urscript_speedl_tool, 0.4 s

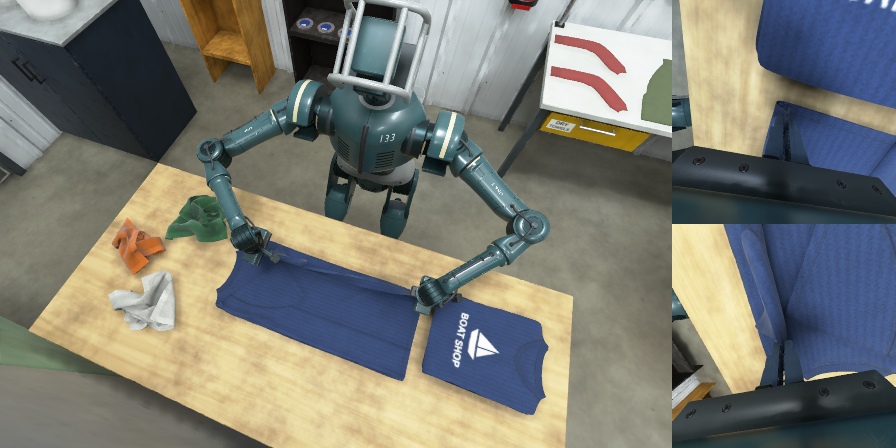R -267 1042 445, 7 98 20, -34 21 -92, 4. L 249 1083 295, 7 98 20, -34 21 -92, 5. Base. Camera 1936, -2 88 47, 100 3 0

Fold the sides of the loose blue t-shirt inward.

speedl(in_tool([-0.001, 0.078, 0.039, 0.16, -0.02, 0.00]), a=5) # right
rq_move(240) # right
speedl(in_tool([0.000, 0.027, 0.010, 0.16, -0.01, 0.00]), a=5) # left
rq_move(240) # left
set_base([0.000, 0.000, 0.000])
